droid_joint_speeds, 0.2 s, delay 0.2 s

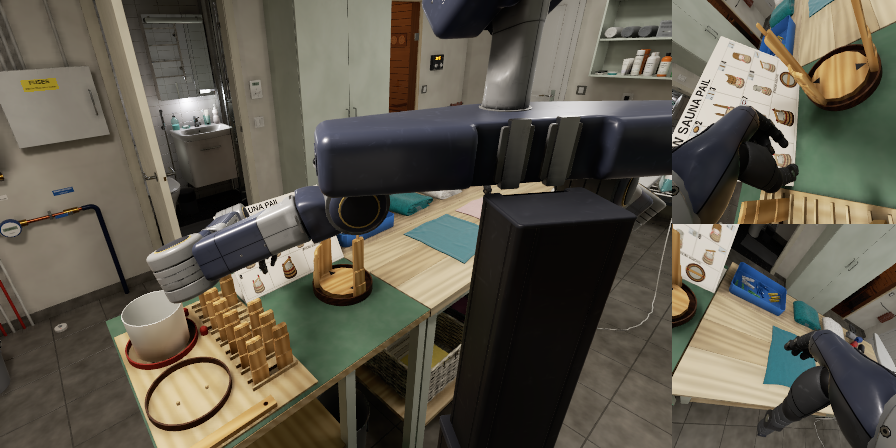R joints 54 67 -64 109 57 -87 23, 500 -199 1232, 0 0 -100, 95 30 0, 96, tips 15 -12 123, 21 106 124, 4 106 125, -13 107 122, -28 104 102. L joints 93 71 -103 89 90 -43 -37, 449 420 1057, 5 6 -100, -89 45 -2, 14, tips 15 -27 124, 15 -68 126, 7 -43 74, -10 -40 66, -21 -39 60. Torso joints 791. Base. Camera -482 280 1645, 89 -6 -45, -9 -100 -4

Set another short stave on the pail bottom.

[0.00, 0.00, 0.00, 0.00, 0.00, 0.00, 0.00, 0.00, 0.000, 0.000, 0.000, 0.000, 0.000, 0.000, 0.000, 0.000, 0.000, 0.000, 0.000, 0.000, 0.000, 0.000, 0.000, 0.28, 0.06, -0.11, 0.20, -0.58, 0.12, 0.98, 0.86, 0.000, 0.000, 0.000, 0.000, 0.000, 0.000, 0.000, 0.000, 0.000, 0.000, 0.000, 0.000, 0.000, 0.000, 0.000, -0.001, 0.000, 0.000, 0.00]
